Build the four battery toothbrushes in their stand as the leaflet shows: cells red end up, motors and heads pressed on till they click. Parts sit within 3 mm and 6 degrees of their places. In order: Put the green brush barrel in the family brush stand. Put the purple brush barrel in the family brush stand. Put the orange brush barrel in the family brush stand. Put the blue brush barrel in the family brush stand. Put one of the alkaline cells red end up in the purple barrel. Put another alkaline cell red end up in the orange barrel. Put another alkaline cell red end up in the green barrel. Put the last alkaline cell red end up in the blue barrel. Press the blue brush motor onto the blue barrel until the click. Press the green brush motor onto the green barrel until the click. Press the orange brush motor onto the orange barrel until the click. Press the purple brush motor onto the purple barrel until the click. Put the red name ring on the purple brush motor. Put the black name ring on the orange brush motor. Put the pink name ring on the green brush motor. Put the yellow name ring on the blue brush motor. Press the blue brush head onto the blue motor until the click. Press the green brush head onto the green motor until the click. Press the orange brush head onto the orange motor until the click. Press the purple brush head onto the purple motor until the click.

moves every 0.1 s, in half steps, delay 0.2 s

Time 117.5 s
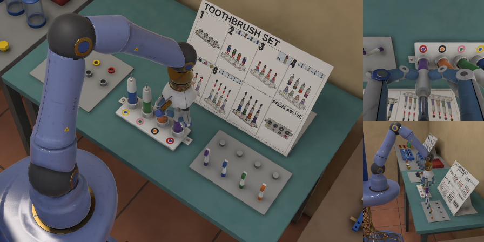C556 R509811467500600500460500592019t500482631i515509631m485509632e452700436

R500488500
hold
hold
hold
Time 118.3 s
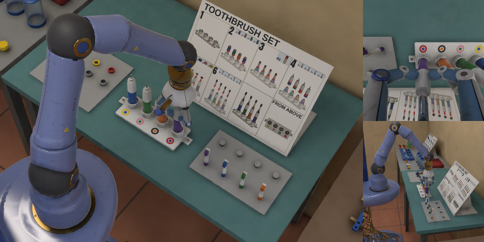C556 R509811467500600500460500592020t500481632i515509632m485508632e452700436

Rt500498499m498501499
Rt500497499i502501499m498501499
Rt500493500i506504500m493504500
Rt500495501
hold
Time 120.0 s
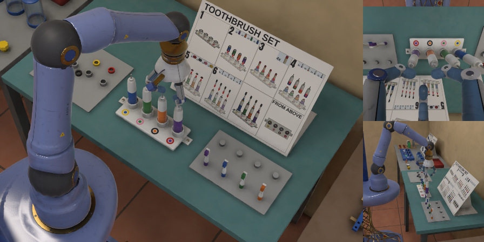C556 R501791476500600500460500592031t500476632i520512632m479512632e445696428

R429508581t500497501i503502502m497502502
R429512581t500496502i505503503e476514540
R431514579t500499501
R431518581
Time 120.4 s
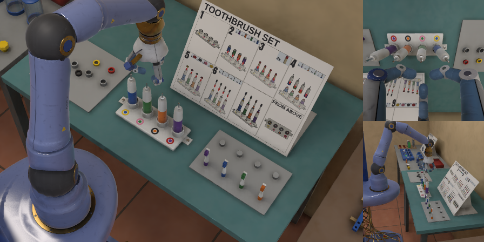C556 R486793494500600499460501592031t500476632i520512632m480511632e441698435

R433522579
R433526577
R433532577
R437540573
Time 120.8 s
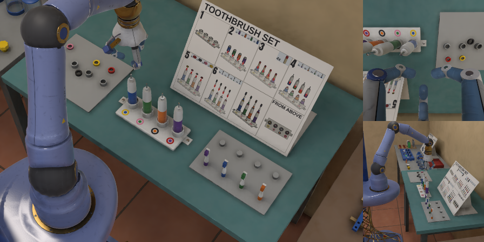C556 R471797511500600499460501592032t500476632i521512632m479512632e436703445

R441548569e475540554
R457554550
R472562532
R488574514
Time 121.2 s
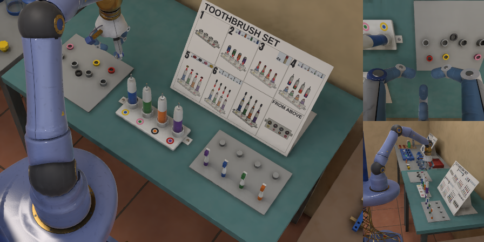C556 R459807525500600499460501592032t500476632i521512632m479512632e432711456

R498580504
R502568500
R502548498
R500524498
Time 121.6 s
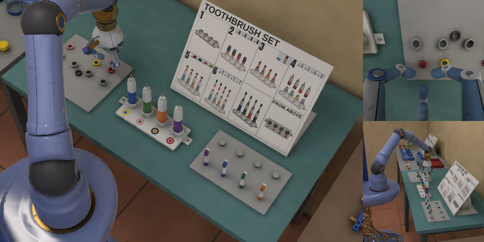C556 R457823527500600499460501592032t500476632i521512632m479512632e432718463

hold
hold
hold
R502512498
R502528496t500504500i498499500m502499500
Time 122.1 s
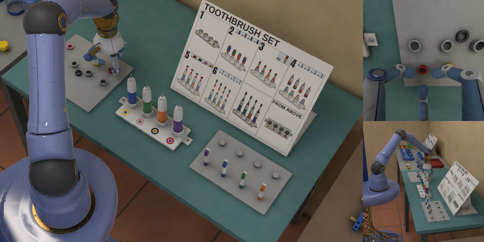C556 R457826527500600500460500592032t500476632i521512632m479512632e432719464

R500534496t500506500i496498500m504498500
R500530498
R502518500t500504500i496498500m504498500
Rt500503500i496498500m504498500
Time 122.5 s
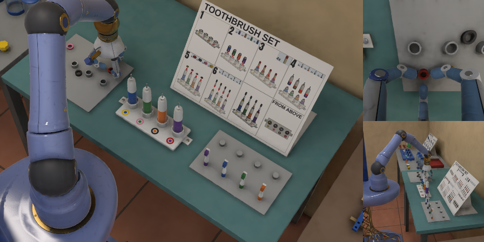C556 R457832526500600500460500592026t500480632i519511632m482511632e433721466

R500500500t500503500i496498500m504498500
Rt500503500i496497500m504498500
Rt500500499i498498498m502498498
Rt500504497i493496495m507496495
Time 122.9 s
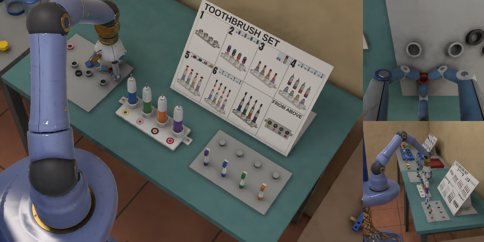C556 R457833526500600500460500592018t500484633i515509633m485509633e433722466

Rt500507494i489494491m511494491
Rt500508494i489494492m511494492
Rt500508495
R500498500t500507496
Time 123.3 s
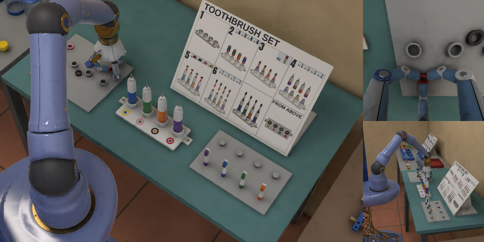C556 R457833526500600500460500592016t500484631i514508631m486508631e433722466

R500490500
R500480500
R500470500
R500464500e490488488
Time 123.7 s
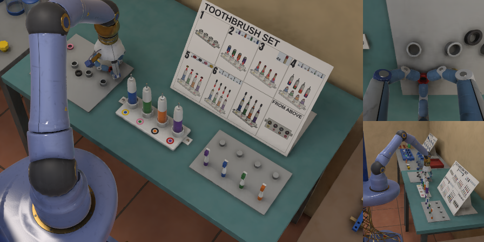C556 R457831526500600500460500592016t500484631i514508631m486508631e433721466

R500474500e490492492
hold
hold
hold
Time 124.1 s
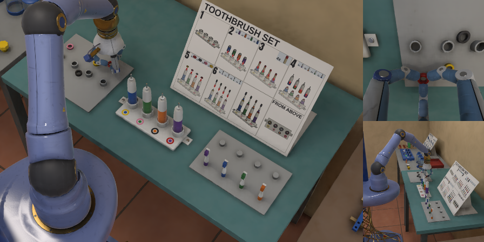C556 R457826526500600500460500592016t500484631i514508631m486508631e431719464

R500482500
R502462498
R510438488
R520422476
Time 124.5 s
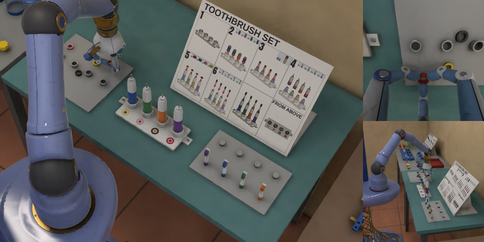C556 R457823526500600500460500592016t500484631i514508631m486508631e431717462

R534420462
R547428450
R555438437
R559444431
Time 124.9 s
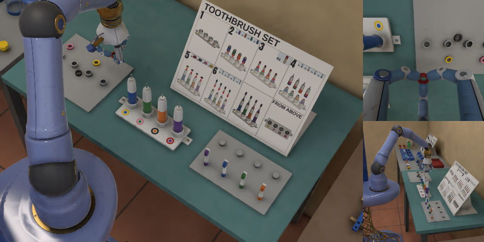C556 R464807518500600501460499592016t500484631i514508631m486508631e434708452

R563452427
R565458427
R563464427
R565466423e512480456
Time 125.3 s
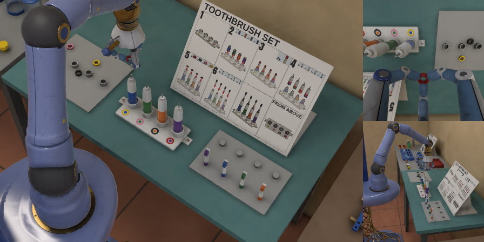C556 R477796503500600501460499592016t500484631i514508631m486508631e439700440

R567472421
R567476423
R569480423
R569484421
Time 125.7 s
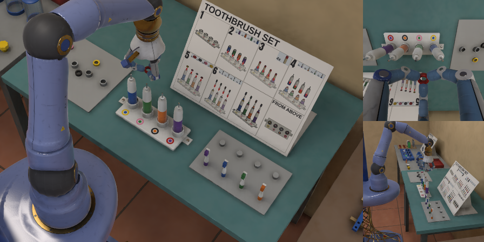C556 R491790487500600501460499592016t500484631i514508631m486508631e442696430

R567490423
R561496429
R545506448
R528516468
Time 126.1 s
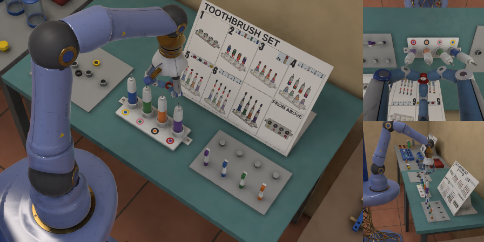C556 R505788471500600500460499592016t500484631i514508631m486508631e446695425

R514526486
R504530496
R500520500i490494494m511493492
hold
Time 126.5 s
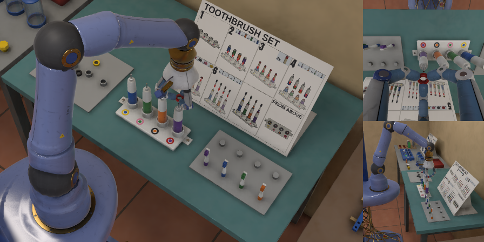C556 R509793466500600500460500592016t500484631i514508631m486508631e448696426

hold
R498510500
R498520502
R498524500
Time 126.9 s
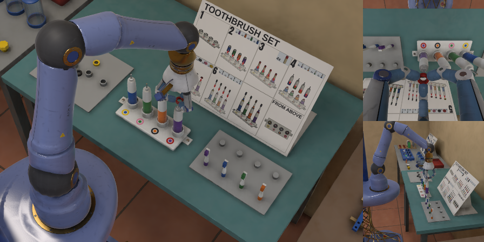C556 R509794466500600500460500592016t500484632i514508631m486508631e448696427

R498526500
R500522500
R500516500t500506497i493496496m508495495
R500514500t500502499i497498499m503498499
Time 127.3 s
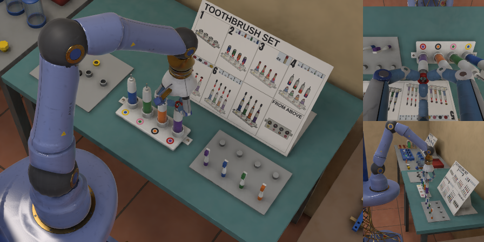C556 R509800467500600500460500592016t500484632i514508631m486508631e449697429

R500514500t500499500i501500500m499500500
Rt500498500i501501500m499501500
R500502500i501501499m499501499
Rt500498500i502501500m498501500
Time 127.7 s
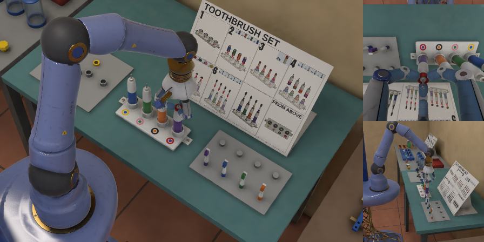C556 R509802467500600500460500592019t500482632i515508632m485508632e450697431

Rt500494500i505503500m495503500
hold
Ri504502501
R500496498m498501501
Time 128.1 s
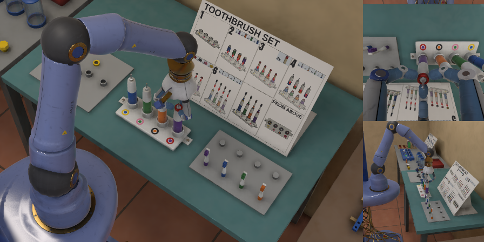C556 R509802467500600500460500592029t500477632i519511632m481511632e450697431

R500482500t500499501m499501501
R500464500i501501500
R500450500
R496446502
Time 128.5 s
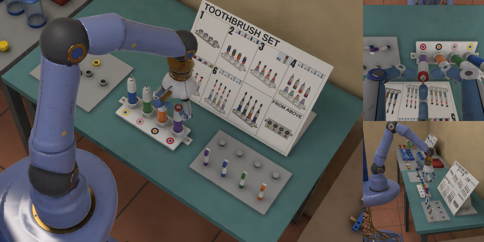C556 R509798467500600500460500592033t500475633i521512633m479512633e449696428

R482460514
R462476528
R438488547
R421496557e474496500
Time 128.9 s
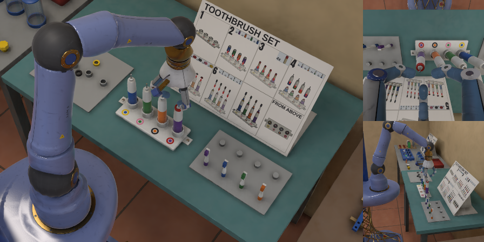C556 R505790470500600500460500592033t500475633i521512632m479512633e446695424

R411502565e472498506
R411506567
R411510565
R411512565
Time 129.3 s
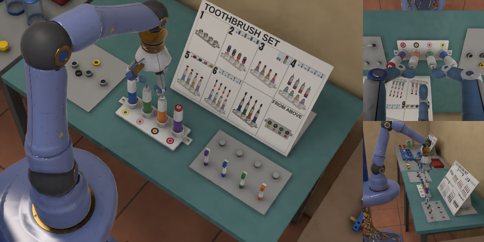C556 R487790483501600500460501592033t500475633i521512632m479512633e441694425

R411516565
R413518565
R411522565
R413524563
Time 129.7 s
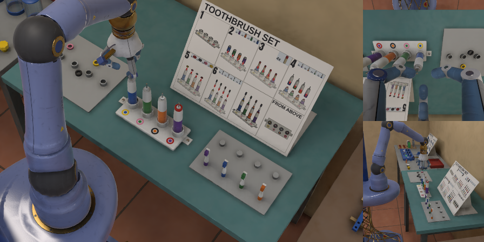C556 R468793497500600499460501592033t500475633i521512632m479512633e436696431

R415528563
R415532563e463526550
R417540563
R419546559
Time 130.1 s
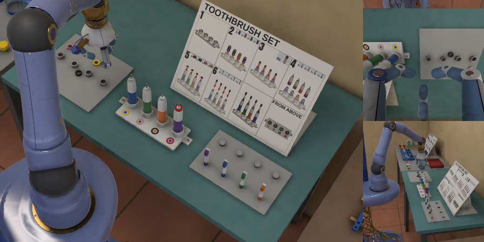C556 R449799511500600499460501592033t500475633i521512632m479512633e430701441

R431556551
R444566541
R466576524
R486578510
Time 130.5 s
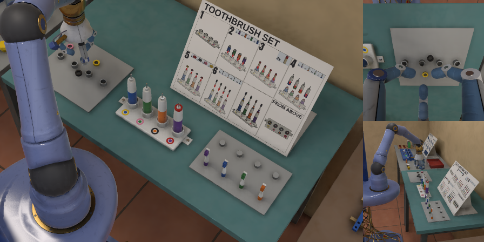C556 R434811522500600499460501592033t500475633i521512632m479512633e423709452

R500566502
R502548500
R504526498
R502508498
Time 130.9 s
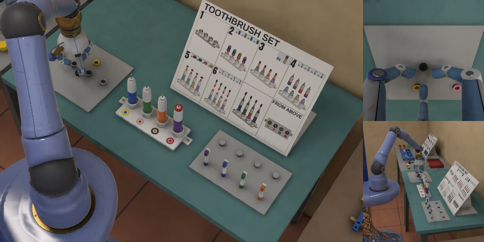C556 R431825523500600500460500592033t500475633i521512632m479512633e422715459

R502500500500500500500
R500500500
R500502500
R498514500
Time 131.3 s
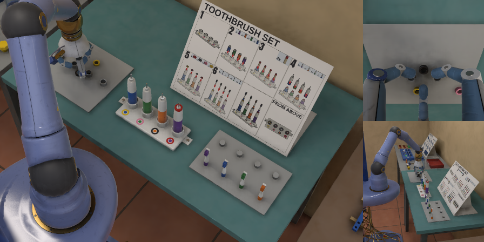C556 R432826523500600500460500592033t500475633i521512632m479512633e422715459

R498526500t500504500i498499500m503499500
R498532500t500506500i496498500m504498500
R500532498i496498500m504497500
R500520498t500504500i496497500m504497500
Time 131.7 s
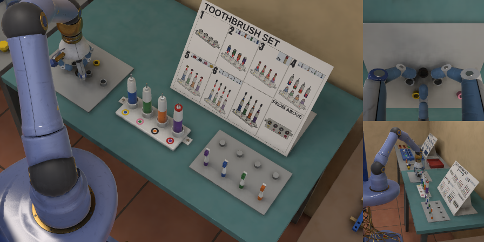C556 R431831523500600500460500592028t500479633i520512632m481511633e422717461

Rt500503500i496497500m504497500
Rt500503500i496497500m504498500
Rt500504500i496498500m504498500
Rt500501498i497499498m503499498
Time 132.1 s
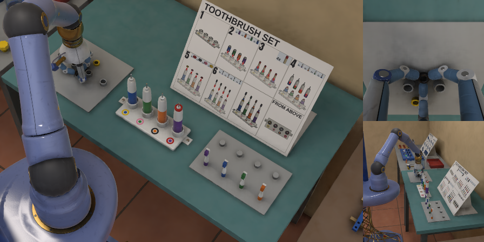C556 R431833523500600500460500592019t500483633i516509633m485508633e422718462

Rt500504496i493496494m507496494
Rt500507494i488493491m512493491
Rt500508495
hold
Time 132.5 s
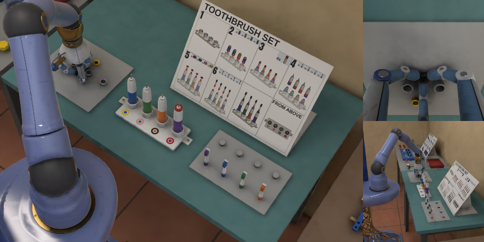C556 R431833523500600500460500592016t500484631i514508631m487507631e422718462

hold
R500492500
R500480500
R500468500
R500462500e494486484
